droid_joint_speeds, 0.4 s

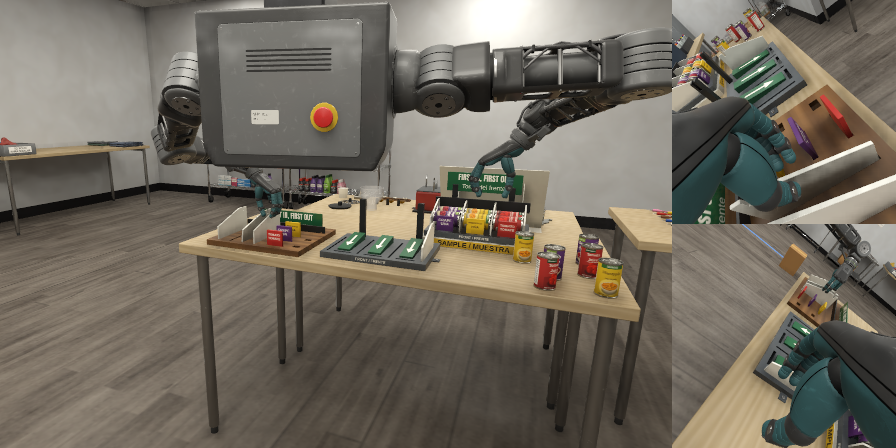R joints 50 98 -63 113 -53 64 102, 373 -398 237, 0 0 -100, 14 99 0, 49, tips 15 15 124, 21 79 126, 4 79 125, -13 79 122. L joints 55 41 -58 58 102 -84 -93, 575 299 102, 0 0 -100, 19 98 0, 20, tips 15 -29 124, 24 -64 125, 6 -64 125, -10 -40 66. Torso joints 397. Base. Camera -834 -244 431, 95 21 -24, 21 -98 0

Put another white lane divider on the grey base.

[0.00, 0.00, 0.00, 0.00, 0.00, 0.00, 0.00, 0.49, 0.000, 0.000, 0.000, 0.000, 0.000, 0.000, 0.000, 0.000, 0.000, 0.000, 0.000, 0.000, -0.05, -0.06, 0.00, -0.11, -0.02, 0.04, -0.09, 0.80, 0.000, 0.000, 0.000, 0.000, 0.000, 0.000, 0.000, 0.000, 0.000, 0.000, 0.000, 0.000, 0.000, 0.000, 0.000, 0.000]
